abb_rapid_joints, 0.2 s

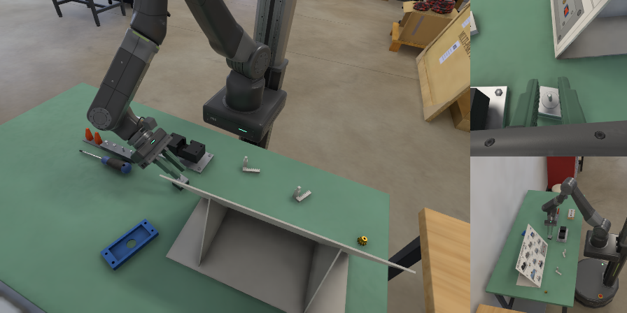R joints 15 52 85 49 74 41, 497 7 67, -8 77 -63, 99 11 0, 20. Torso joints 506. Base. Camera 852 330 612, -64 -28 -71, -46 88 7
MoveAbsJ [14.9,52.2,84.9,48.9,74.2,41.4], vmax, fine, tool0;
g_MoveTo 19.9;
Set_torso [505.8];
Set_base [0.0,0.0,0.0];

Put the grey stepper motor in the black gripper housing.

MoveAbsJ [14.9,53.5,84.9,49.2,73.3,40.3], vmax, fine, tool0;
